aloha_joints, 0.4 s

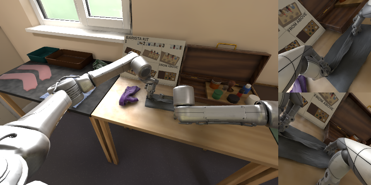R joints 76 38 -91 112 37 -85 112, 639 -41 18, 3 -1 -100, 98 -20 3, 96, tips 10 -5 134, 26 107 135, 6 107 135, -11 44 71. L joints 58 41 -45 81 -124 77 -155, 686 131 28, -19 6 -98, -94 29 20, 0, tips 18 -49 134, 27 -56 136, 6 -49 134, -11 -46 62. Torso joints 645. Base. Head 17 41. Camera 137 25 551, 71 22 -66, 29 -96 0
[1.006, 0.707, -0.777, 1.419, -2.161, 1.350, -2.702, 0.00, 0.018, -0.049, 0.134, 0.027, -0.056, 0.136, 0.006, -0.049, 0.134, -0.011, -0.046, 0.062, 1.320, 0.658, -1.588, 1.961, 0.644, -1.476, 1.949, 0.92, 0.010, -0.005, 0.134, 0.026, 0.107, 0.135, 0.006, 0.107, 0.135, -0.011, 0.044, 0.071, 0.645, 0.000, 0.000, 0.000, 0.299, 0.722]

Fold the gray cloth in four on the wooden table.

[1.015, 0.697, -0.779, 1.392, -2.160, 1.343, -2.715, 0.03, 0.017, -0.040, 0.134, 0.026, -0.059, 0.135, 0.008, -0.062, 0.135, -0.011, -0.044, 0.071, 1.321, 0.658, -1.588, 1.960, 0.645, -1.475, 1.947, 0.93, 0.009, -0.005, 0.134, 0.026, 0.107, 0.135, 0.006, 0.107, 0.135, -0.011, 0.044, 0.071, 0.645, 0.000, 0.000, 0.000, 0.298, 0.722]
